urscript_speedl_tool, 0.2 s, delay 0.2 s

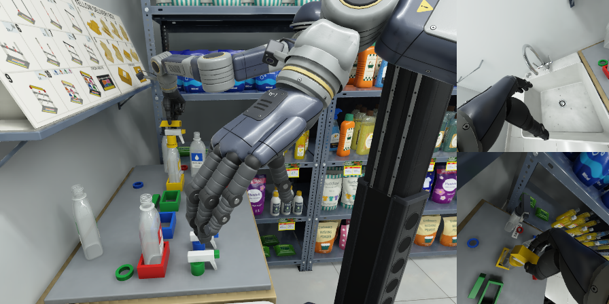R -238 244 992, -2 98 -21, 10 22 97, 21, tips 15 27 124, 23 63 125, 6 62 125, -11 43 56, -22 42 51. L 18 164 249, 0 100 0, 91 0 41, 96, tips 15 12 123, 21 -106 124, 4 -106 125, -13 -107 122, -28 -104 102. Base. Camera 563, 0 36 93, 100 1 0

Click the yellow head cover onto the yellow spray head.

speedl(in_tool([0.003, 0.006, 0.020, 0.04, -0.01, -0.17]), a=5) # right
rq_move(238) # right
set_thumb([0.000, 0.000, 0.000]) # right
set_index([0.000, 0.000, 0.000]) # right
set_middle([0.000, 0.000, 0.000]) # right
set_ring([0.000, 0.000, 0.000]) # right
set_little([0.000, 0.000, 0.000]) # right
speedl(in_tool([0.000, 0.000, 0.000, 0.00, 0.00, 0.00]), a=5) # left
rq_move(0) # left
set_thumb([0.000, 0.000, 0.000]) # left
set_index([0.000, 0.000, 0.000]) # left
set_middle([0.000, 0.000, 0.000]) # left
set_ring([0.000, 0.000, 0.000]) # left
set_little([0.000, 0.000, 0.000]) # left
set_base([0.000, 0.000, 0.00])
